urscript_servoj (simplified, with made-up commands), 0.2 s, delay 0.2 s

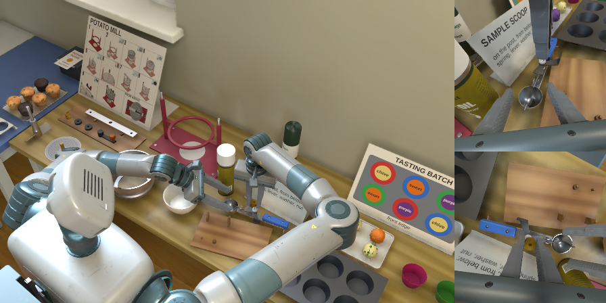R joints 91 22 -96 95 -90 84 -126, 614 -62 102, 0 0 -100, -33 95 0, 22. L joints 46 39 -61 124 -139 60 25, 591 29 73, 49 -59 -65, -77 -64 0, 68. Torso joints 762. Base. Camera -191 -546 1317, 56 41 -72, 60 -80 1
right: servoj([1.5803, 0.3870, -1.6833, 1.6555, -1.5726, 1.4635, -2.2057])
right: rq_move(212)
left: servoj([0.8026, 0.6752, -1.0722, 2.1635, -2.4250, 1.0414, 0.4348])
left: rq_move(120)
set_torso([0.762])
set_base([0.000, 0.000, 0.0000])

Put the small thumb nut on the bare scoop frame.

right: servoj([1.5739, 0.3903, -1.6870, 1.6464, -1.5861, 1.4543, -2.2791])
right: rq_move(223)
left: servoj([0.7987, 0.6573, -1.0786, 2.1389, -2.4381, 1.0324, 0.4292])
set_base([0.000, 0.000, -0.0002])
